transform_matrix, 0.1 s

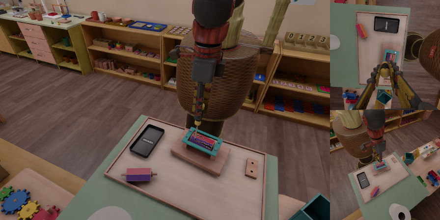R 436 64 952, 0 2 -100, -99 -17 -1, 24. Camera 853 170 1312, -67 -36 -65, -47 88 0
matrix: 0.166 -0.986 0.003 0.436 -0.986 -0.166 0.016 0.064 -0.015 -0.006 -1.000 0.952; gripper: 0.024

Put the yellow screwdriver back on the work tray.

matrix: -0.317 -0.948 0.039 0.455 -0.945 0.319 0.075 0.071 -0.084 -0.013 -0.996 0.951; gripper: 0.015
